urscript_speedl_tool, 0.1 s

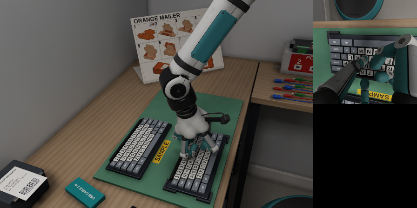R 117 577 625, 34 94 8, -91 35 -21, 20, tips 0 0 147, 26 -8 108, 16 22 108, -16 21 108, -26 -8 109. Camera 625, -2 55 83, 100 4 0

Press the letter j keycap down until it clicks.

speedl(in_tool([0.003, -0.004, -0.004, 0.00, 0.00, 0.00]), a=5)
rq_move(223)
set_thumb([0.000, 0.000, 0.000])
set_index([0.000, 0.000, 0.000])
set_middle([0.000, 0.000, 0.000])
set_ring([0.000, 0.000, 0.000])
set_little([0.000, 0.000, 0.000])
